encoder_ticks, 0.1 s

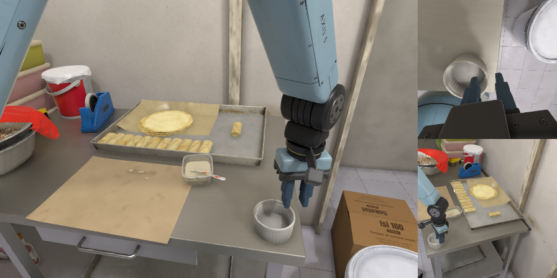R joints 96 30 11 116 -9 35 -48, 181 -570 79, 0 0 -100, -52 -85 0, 28. Camera -57 -202 471, 73 -47 -50, -56 -83 -4
3145,2389,2169,3364,1942,2448,1502,28

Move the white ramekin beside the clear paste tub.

3152,2387,2169,3368,1943,2446,1494,28
